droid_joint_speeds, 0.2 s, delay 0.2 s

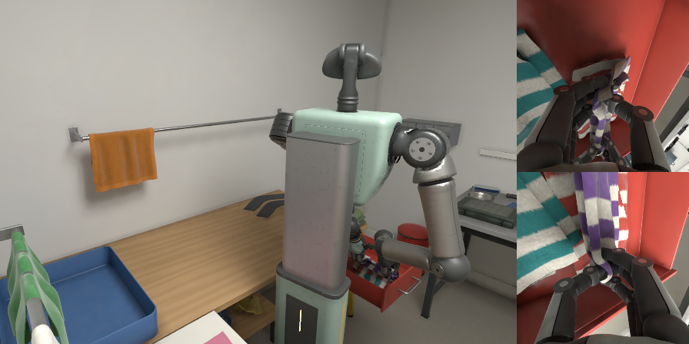R joints -6 24 -55 100 39 -58 34, 396 -127 720, 49 -7 -87, 85 -19 50, 0, tips 0 -3 141, 23 4 144, 0 15 148, -23 -1 142. L joints 61 13 -128 93 -23 -54 -40, 421 11 718, 47 -13 -87, 86 -16 49, 1, tips 0 5 141, 23 -2 143, 0 -14 148, -23 -5 145. Torso joints 836. Base. Camera -907 -389 1550, 76 58 -30, 61 -79 1

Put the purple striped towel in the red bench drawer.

[-0.01, 0.00, 0.00, -0.01, 0.00, 0.02, 0.01, 1.00, 0.000, 0.000, 0.000, 0.000, 0.000, 0.000, 0.000, 0.000, 0.000, 0.000, 0.000, 0.000, -0.02, -0.01, -0.02, -0.02, 0.02, -0.01, -0.01, 1.00, 0.000, 0.000, 0.000, 0.000, 0.000, 0.000, 0.000, 0.000, 0.000, 0.000, 0.000, 0.000, 0.000, 0.000, 0.000, 0.00]
